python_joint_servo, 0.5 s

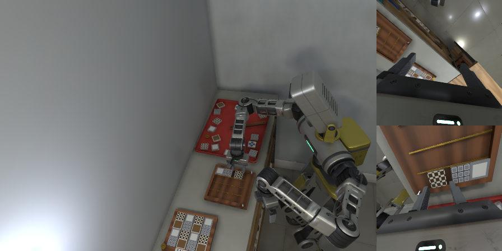R joints 75 43 -81 109 -101 92 7, 413 -155 63, 0 0 -100, 85 -52 0, 49. L joints 120 50 -92 103 -66 106 -125, 402 222 298, 0 0 -100, 0 100 0, 110. Torso joints 407. Base. Camera 649 830 1466, -2 -71 -71, -97 19 -16
right.servo_j([1.315, 0.746, -1.421, 1.905, -1.755, 1.605, 0.117])
right.gripper.move(0.049)
left.servo_j([2.088, 0.873, -1.609, 1.789, -1.160, 1.842, -2.175])
left.gripper.move(0.110)
torso.move(0.407)
base.move(0.000, 0.000, 0.000)

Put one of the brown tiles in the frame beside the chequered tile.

right.servo_j([1.282, 1.142, -1.370, 2.124, -1.708, 1.584, -0.010])
right.gripper.move(0.052)
